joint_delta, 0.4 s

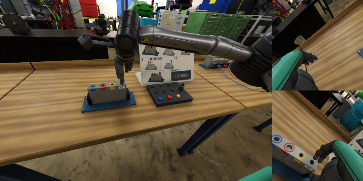R joints 119 38 -90 110 -110 85 -106, 535 -61 157, 1 -1 -100, 100 -1 1, 33, tips 14 23 125, 24 70 125, 7 70 125, -10 41 65, -21 39 59. L joints 116 70 -61 109 85 -99 36, 482 303 299, 0 0 -100, -100 0 0, 96, tips 15 12 123, 21 -106 124, 4 -106 125, -13 -107 122, -28 -104 102. Torso joints 180. Base. Head -15 28. Camera 179 -23 384, 74 -23 -64, -25 -97 5

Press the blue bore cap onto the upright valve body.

R491689487606499462424500t500500500i500500500m500500500r500500501l500500500 L497502498502499503500500 T502 B500500500
